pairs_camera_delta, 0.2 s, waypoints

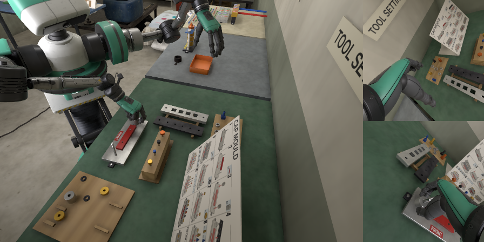R -217 -9 948, -5 74 67, 98 15 -9, 32, tips 15 22 124, 24 69 125, 6 70 126, -10 43 56, -22 42 51. L 95 -296 818, -4 72 70, -60 -57 56, 96, tips 15 12 123, 21 -106 124, 4 -106 125, -13 -107 122, -28 -104 102. Base. Camera 702, 4 -72 -70

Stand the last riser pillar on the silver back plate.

R: position x=+0 y=+0 z=+0 grip=+7 thumb thumb_x=+0 thumb_y=-2 thumb_z=+0 index index_x=-1 index_y=+4 index_z=+0 middle middle_x=+0 middle_y=+4 middle_z=+0 ring ring_x=+0 ring_y=-2 ring_z=+6 little little_x=+1 little_y=-2 little_z=+5 | L: position x=+0 y=+0 z=+0 | base forward=+0 left=+0 turn_left=+0.0
